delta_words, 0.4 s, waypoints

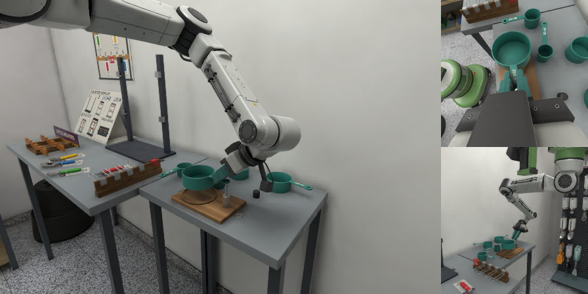R -4 284 600, -58 67 47, 63 0 78, 15. Base. Camera 388, 0 32 95, 100 1 0

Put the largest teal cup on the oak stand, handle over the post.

R down 21 near 1 tipaway 0 close 15 B500500500
